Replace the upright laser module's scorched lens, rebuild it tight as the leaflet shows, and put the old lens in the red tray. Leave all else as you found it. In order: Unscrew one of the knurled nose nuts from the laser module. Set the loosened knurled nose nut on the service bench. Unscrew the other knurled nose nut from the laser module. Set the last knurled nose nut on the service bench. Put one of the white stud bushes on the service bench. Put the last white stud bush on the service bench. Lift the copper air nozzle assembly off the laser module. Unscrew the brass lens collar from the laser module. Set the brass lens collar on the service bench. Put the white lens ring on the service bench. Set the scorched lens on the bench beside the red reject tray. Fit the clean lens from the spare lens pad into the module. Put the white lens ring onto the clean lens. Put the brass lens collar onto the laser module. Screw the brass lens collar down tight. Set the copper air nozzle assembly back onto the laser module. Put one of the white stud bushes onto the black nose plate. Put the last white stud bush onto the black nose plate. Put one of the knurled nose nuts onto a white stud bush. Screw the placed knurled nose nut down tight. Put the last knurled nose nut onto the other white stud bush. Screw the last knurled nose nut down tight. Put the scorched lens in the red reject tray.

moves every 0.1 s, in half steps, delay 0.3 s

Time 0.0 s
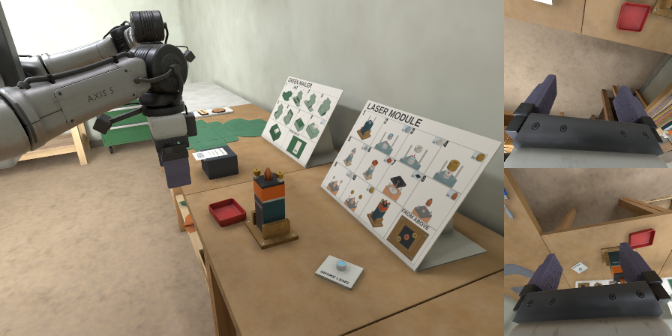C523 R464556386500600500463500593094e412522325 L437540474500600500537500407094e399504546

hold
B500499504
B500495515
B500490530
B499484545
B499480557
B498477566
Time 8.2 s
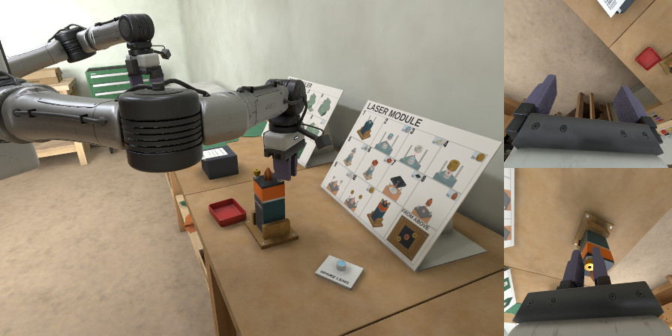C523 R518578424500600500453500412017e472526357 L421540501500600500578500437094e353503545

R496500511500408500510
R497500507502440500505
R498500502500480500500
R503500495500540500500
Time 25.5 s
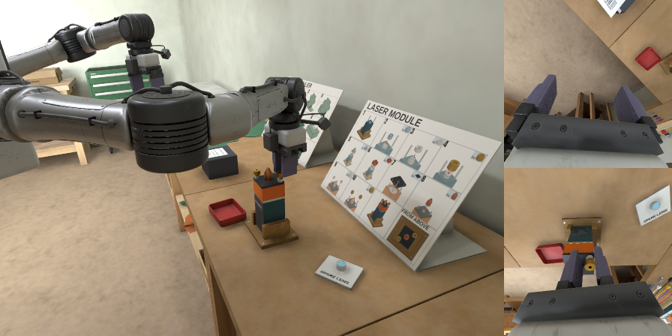C523 R518577428500600500550500413022e473527359 L421540502500600500578500437094e353503545

R493500485500620500500
R491500488500622500500
R490500490500620500500
R489500494500608500500
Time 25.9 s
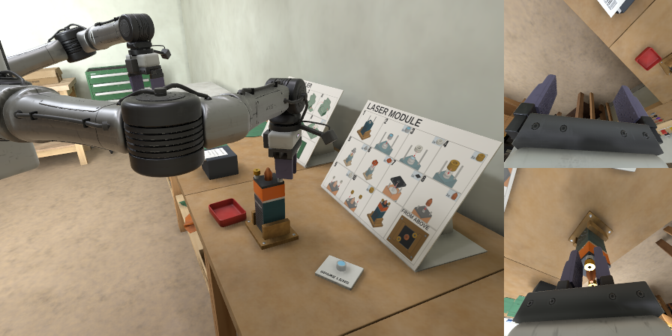C523 R518578424500600500456500410022e472527357 L421540502500600500578500437094e353503545

R489500496500592500490
R493500497500560500500
R498500500500520500500
R505500503500460500500e503494505 Le498500500
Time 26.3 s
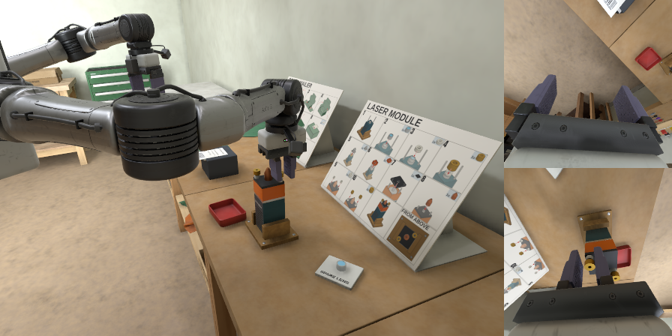C523 R515578422500600500404500471022e471527354 L421540502500600500578500437094e353503545

R511500506500410500500
R514500509500384500500
R513500512500378500493
R509500514500378500500
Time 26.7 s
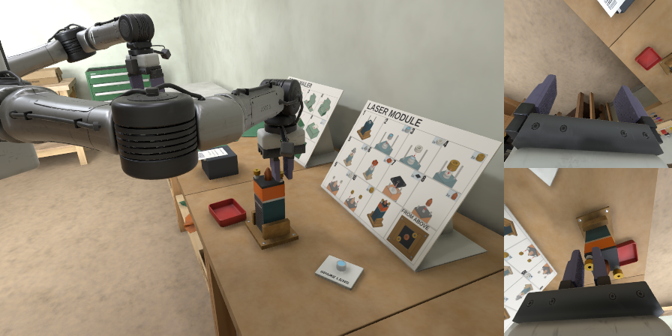C523 R515578422500600500405500469017e470527354 L421540501500600500578500437094e353503545

R507500515500380500500
R503500516500380500500
R499500516500382500500
R497500515500390500500e506496507
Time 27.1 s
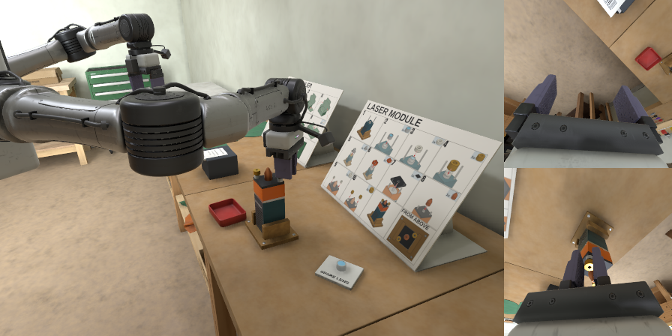C523 R518577424500600500463500407017e472527357 L421540501500600500578500437094e353503545

R496500511500408500510e503494505
R497500507500440500505
R498500502500480500500
R503500495500540500500
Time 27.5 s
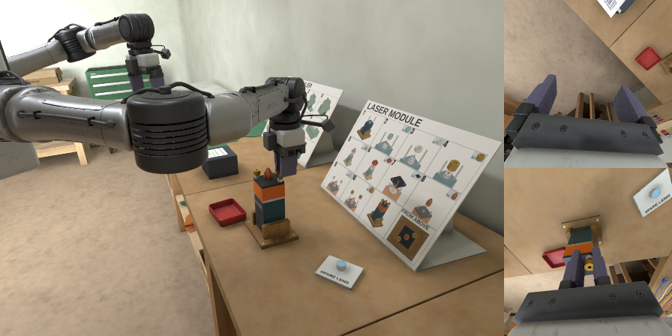C523 R518577428500600500543500410017e473527359 L421540502500600500578500437094e353503545

R504500489500590500500
R503500485500616500500
R501500485500622500500
R499500486500622500500
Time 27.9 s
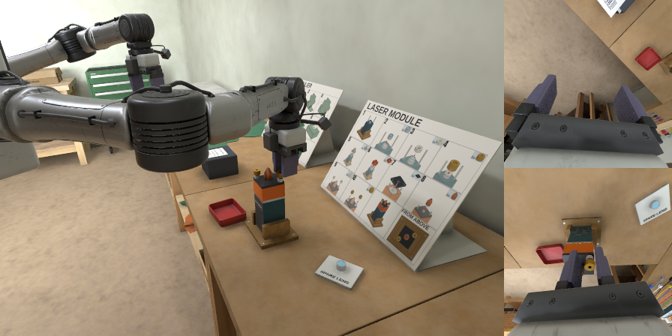C523 R518577427500600500540500408022e473527359 L421540502500600500578500437094e353503545

R495500485500620500500
R491500486500620500500
R490500490500620500500
R489500494500610500500
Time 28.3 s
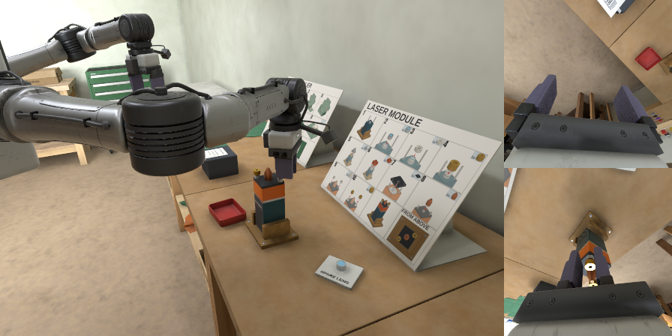C523 R518577424500600500455500410022e472527357 L421540502500600500578500437094e353503545

R489500496500592500490
R493500497500560500500
R498500498500520500500
R505500503500460500500
